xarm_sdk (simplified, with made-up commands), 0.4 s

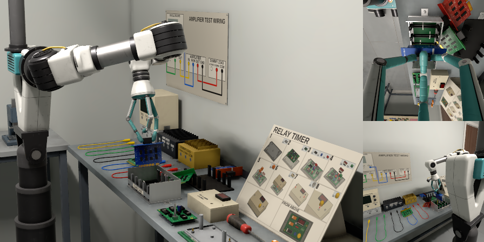R 376 -162 188, -2 -31 -95, 86 -49 14, 40, tips 0 -24 201, 20 13 200, 27 -15 165. Base. Camera -434 -2036 676, 44 87 -21, 89 -45 0
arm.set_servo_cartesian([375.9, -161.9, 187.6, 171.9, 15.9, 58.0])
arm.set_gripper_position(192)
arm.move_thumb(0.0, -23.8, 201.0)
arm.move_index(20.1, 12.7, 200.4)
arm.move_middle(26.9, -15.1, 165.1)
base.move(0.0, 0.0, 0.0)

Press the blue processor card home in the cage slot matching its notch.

arm.set_servo_cartesian([375.8, -163.7, 160.1, 171.5, 15.9, 57.9])
arm.set_gripper_position(118)
arm.move_thumb(0.0, -21.2, 200.4)
arm.move_index(17.0, 9.2, 199.4)
arm.move_middle(26.9, -15.0, 165.0)
base.move(0.0, -0.1, 0.0)
